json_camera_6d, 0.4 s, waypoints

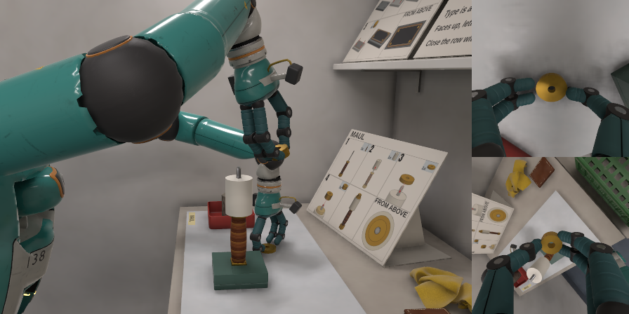R 70 -16 700, 33 88 34, -53 47 -70, 21, tips 0 -20 145, 12 18 146, -12 18 146. L 79 225 1056, -1 98 19, -55 16 -82, 41, tips 0 30 130, 12 -28 130, -12 -28 131. Base. Camera 1247, 0 -98 -20
{"right": {"position": [0.070, -0.016, 0.700], "rotation": [0.778, -0.053, -0.626, -0.533, 0.471, -0.703], "gripper": 0.021, "thumb": [0.000, -0.020, 0.145], "index": [0.012, 0.018, 0.146], "middle": [-0.012, 0.018, 0.146]}, "left": {"position": [0.079, 0.225, 1.056], "rotation": [0.837, 0.112, -0.535, -0.547, 0.156, -0.822], "gripper": 0.041, "thumb": [0.000, 0.030, 0.130], "index": [0.012, -0.028, 0.130], "middle": [-0.012, -0.028, 0.131]}, "base": [0.000, 0.000, 0.000]}

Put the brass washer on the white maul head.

{"right": {"position": [0.069, -0.017, 0.700], "rotation": [0.778, -0.053, -0.626, -0.533, 0.471, -0.703], "gripper": 0.006, "thumb": [0.000, 0.001, 0.136], "index": [0.012, 0.002, 0.140], "middle": [-0.012, 0.001, 0.139]}, "left": {"position": [0.078, 0.227, 1.056], "rotation": [0.837, 0.109, -0.537, -0.548, 0.167, -0.820], "gripper": 0.035, "thumb": [0.000, 0.030, 0.130], "index": [0.012, -0.021, 0.130], "middle": [-0.012, -0.025, 0.131]}, "base": [0.000, 0.000, 0.000]}
